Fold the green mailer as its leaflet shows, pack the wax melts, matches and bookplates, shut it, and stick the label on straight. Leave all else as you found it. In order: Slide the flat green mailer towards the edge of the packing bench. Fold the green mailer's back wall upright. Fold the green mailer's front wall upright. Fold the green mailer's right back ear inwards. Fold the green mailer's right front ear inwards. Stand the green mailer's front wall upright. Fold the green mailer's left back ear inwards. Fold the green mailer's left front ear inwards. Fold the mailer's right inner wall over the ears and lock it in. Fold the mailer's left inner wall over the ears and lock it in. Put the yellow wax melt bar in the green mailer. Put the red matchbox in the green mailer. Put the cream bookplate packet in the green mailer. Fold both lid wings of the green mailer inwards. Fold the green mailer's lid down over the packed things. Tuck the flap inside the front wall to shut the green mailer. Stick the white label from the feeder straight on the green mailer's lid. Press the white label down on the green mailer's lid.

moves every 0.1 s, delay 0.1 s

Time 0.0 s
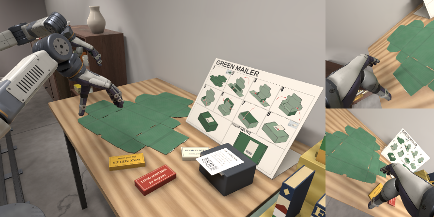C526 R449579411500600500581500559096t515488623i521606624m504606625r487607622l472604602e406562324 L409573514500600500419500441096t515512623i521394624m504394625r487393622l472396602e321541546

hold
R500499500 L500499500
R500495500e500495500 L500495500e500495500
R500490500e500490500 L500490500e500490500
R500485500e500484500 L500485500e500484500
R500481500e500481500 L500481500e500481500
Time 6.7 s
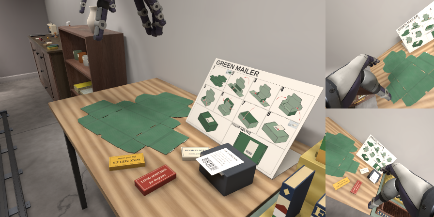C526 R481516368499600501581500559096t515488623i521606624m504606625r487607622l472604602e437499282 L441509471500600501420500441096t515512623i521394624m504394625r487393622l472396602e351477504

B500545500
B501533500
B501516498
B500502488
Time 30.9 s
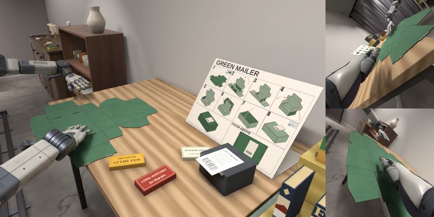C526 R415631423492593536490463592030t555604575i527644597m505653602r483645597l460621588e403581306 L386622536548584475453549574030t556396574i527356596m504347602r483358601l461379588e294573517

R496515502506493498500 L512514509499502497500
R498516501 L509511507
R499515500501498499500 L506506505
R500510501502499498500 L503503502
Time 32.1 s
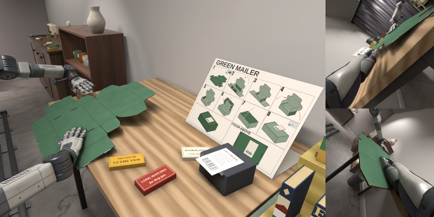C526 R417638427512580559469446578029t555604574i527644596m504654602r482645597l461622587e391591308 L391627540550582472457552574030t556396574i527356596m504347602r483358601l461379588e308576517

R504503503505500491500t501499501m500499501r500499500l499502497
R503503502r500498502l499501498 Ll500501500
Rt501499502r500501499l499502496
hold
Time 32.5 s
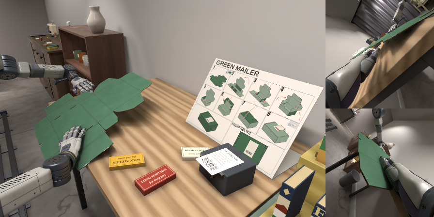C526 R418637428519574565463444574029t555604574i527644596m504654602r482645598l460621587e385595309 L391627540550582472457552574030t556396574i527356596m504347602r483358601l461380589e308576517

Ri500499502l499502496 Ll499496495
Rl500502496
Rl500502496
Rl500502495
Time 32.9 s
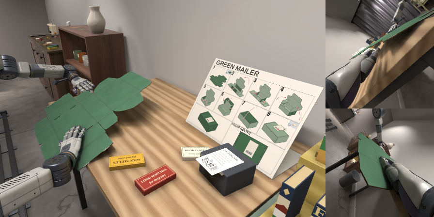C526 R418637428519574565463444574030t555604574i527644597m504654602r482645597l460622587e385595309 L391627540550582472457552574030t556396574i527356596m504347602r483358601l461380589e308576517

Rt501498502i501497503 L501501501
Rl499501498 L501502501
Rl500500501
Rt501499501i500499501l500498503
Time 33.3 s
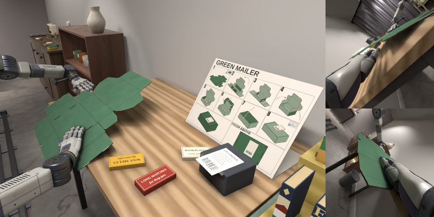C526 R418637428519574565463444574030t555604575i527643597m505654602r483645597l460624583e385595309 L391627540550582472457552574030t556396574i527356596m504347602r483358601l461379588e309576517

Rt500499501i500498501l500499502
hold
Rt500500501r500501499 L504500493500502500500
Rt501499501i500499502 L511499481499504500500r500501500
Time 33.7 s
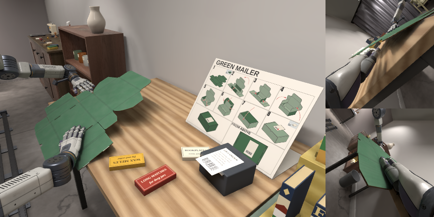C526 R418637428519574565463444574030t554604575i527643596m505654601r483646597l460623585e385595309 L391627540550582472457552574030t556396574i527356596m504347602r483358601l461379588e309576517

Rt500500501i500500501m499498501r500499500 L518500471498506500500r500497496
Rt502499501i500499502r500500499 L523501469497506500500e512506495
Ri500498503r500499500 L526501471498507499500e517505495
Rr500499501 L527501472499507499500e520505495
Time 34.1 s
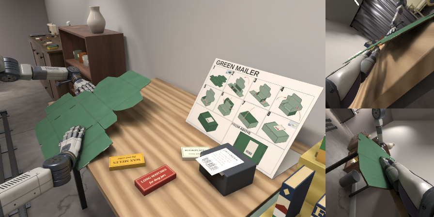C526 R418637428519574565463444574030t556604574i527644596m504654601r483646596l460623585e385595309 L399627528548581466463554576030t556396574i527356596m504347602r483358602l461379588e311578515

Rt503498501m500499501 L527500472500507498500e521505494
Ri500499501 L527499472501507497500
Rt502499501r500499502 L528498473501507496500
Rm500500501 L528498474501507495500
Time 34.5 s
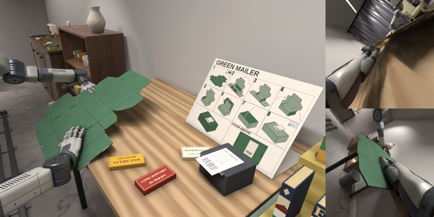C526 R418637428519574565463444574030t556604574i527644596m504654600r483645596l460623585e385594310 L409626517547580462473554580030t556396574i527356596m504347602r483358601l461379588e319580513

Ri499498502 L528498473501507494500
Rt502498501m500499502r500499501 L528498474502506494500
R501503500498501500500t501499501i499497503m500497504 L526494480503506493500
R500504499496501502500 L522489491506506492500
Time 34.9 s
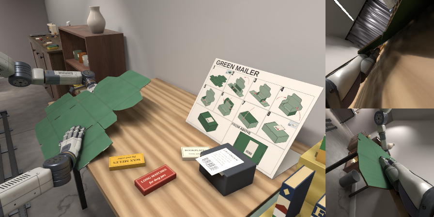C526 R418637428519574565463444574030t556604574i527644596m504654601r483646597l460623585e385594310 L421625506550577459485554583030t556396574i527356596m504347602r483358601l460379588e328582509

R498504498493501505500r499498502l500499501e517490495 L517488501508506491500
R497503497491501508500e524485493 L513492505508506492500m500499499
R497503496489501510500t499500500i500497503l501499500 L511495505508507494500m500499498
R496504496487501512500i500497503 L509496504508508497500
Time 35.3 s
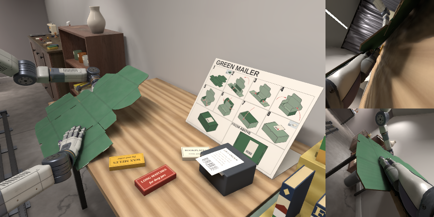C526 R417637427514579560468446578031t557603575i526643597m504655600r482646595l460624584e389592308 L427621506555575463498546589030t556396574i527356596m505347603r483358601l460379588e335580508

R496504495486501513500t499501499m500496504r500496504l501499501 L508496503509509499500m499498497l500501500
R496505495486501513500i500497503l500497503 L508496502510509500500
R496505495485501513500i500498502m500495505l500496505 L507497501510509502500
R496506494485501513500m500494506r499496505l500496505 L505499499509509505500l499496495
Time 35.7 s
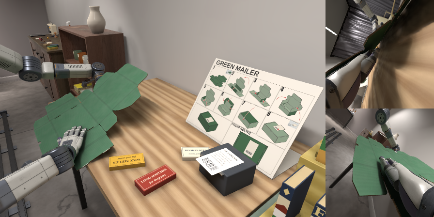C526 R414636425500587549477452585030t556604574i526642598m504655599r482648593l460625582e398586307 L430620507552578466511533594030t556396574i527356596m505348603r483358601l461382591e342576509

R497507494485501512500r499496506l500495506 L504500498508509508500
R497507495485500511500m500495506r499495506l500496506 L503500497507508509500m499498497r500501500
R497507495486500511500m500492509r499493508 L503500497507507509500m499497497r499497496
R497507495486500510500i501499502m500492510r499491510l500495506 L503501497506506508500
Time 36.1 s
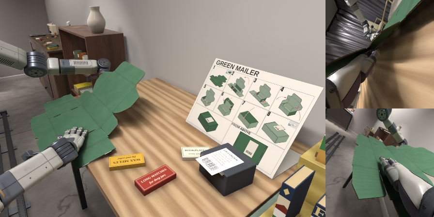C526 R412635424488592538484460590030t556604574i527642597m505656599r483648593l460625582e404582307 L431621507540586470519524595029t556396574i527356596m505348603r483360603l461380588e350570509

R498508495488500508500m499494508r499492509 L502501499504504506500
Rm499493508r499492509l500494506 L501500499502502503500m498498497
Ri500500501r498492510l500495505 Lr500497496
Rm498493508r498491510
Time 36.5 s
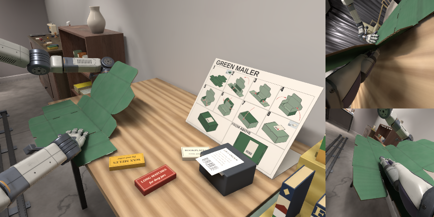C526 R412635423481593532486465593029t556604574i527642599m505654601r483647595l460624584e406581309 L432621506533590473523520595029t556396574i527358598m504346602r482358601l460379588e355567508

Ri499500500m498493507r498491510l500495505 Lm500498497
Ri499501498r498492509 Li500498497
Ri499501499m498495505r498493508l500495505
Ri500502498m498494506l500495505 Li500497497m500498497
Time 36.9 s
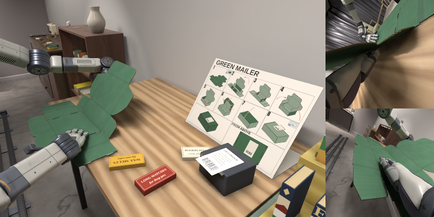C526 R411635423481593532486465593029t556604574i527642598m505653602r483646597l460623585e406581309 L432621506533590473522520595029t556396574i527358598m504347602r483358601l460379588e354567508

Rr498492508 Li500498497m500498498
Rl500495506 Li500498497m500499499
Rr497492508 L496498498500501504500i500498497m500498498
Rm497494506r497492507 L490495495501501509500i499497497
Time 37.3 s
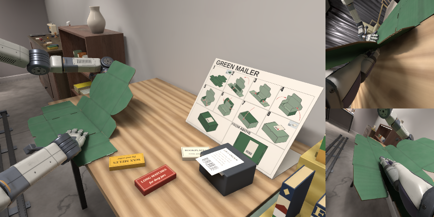C526 R411635423481593532486465593029t556604574i527644597m505653602r483646597l460623585e406581309 L431621506533591473522520595029t556396574i527358598m504346601r483358601l460379588e354567508

Rr497491508l500496505 L486494492501500514500m501499499
Rl500496504 L485495492501498517500i499497496
Rm497494506r497491509l501495505 L486497492500495518500i500495494
Rr497490509l501493507 L486498493500493518500e496499504
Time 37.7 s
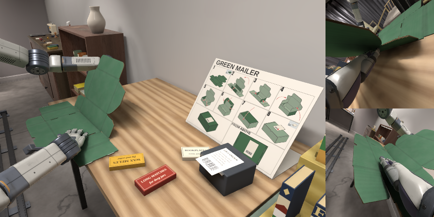C526 R411635423481593532485465592029t556604574i527644597m505652603r483644597l460622587e406581309 L425619504516596476517522596029t556396574i526360600m504345600r483358601l460379588e353568509

Rm496494506l500497502 L485500493500493518500t502500500m500501501e494500504
Rr497491508l500498501 L484499494500492518500t499500500i502494493
Rm496496505r497491508l500499500 L484499493500491518500t500499500
Rl500499500 L484498493500491517500t499499500i503495494
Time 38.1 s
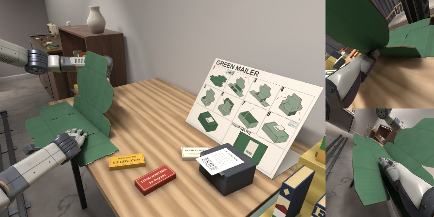C526 R411634423482593533485464592028t556604574i527644597m505651604r483643599l460621588e406581308 L418619502494597476500524597030t556396575i525357597m505346601r483358601l460379588e351568510

Rm495497504l500499500 L484499493500491517500m500500501
Rm495497503r496492508l500499499 L483499494500490516500i504496495
Rl500499498 L483500494500490515500t501500500i504497495l500501500
Rm495496504l500500498 L483501494500490515500
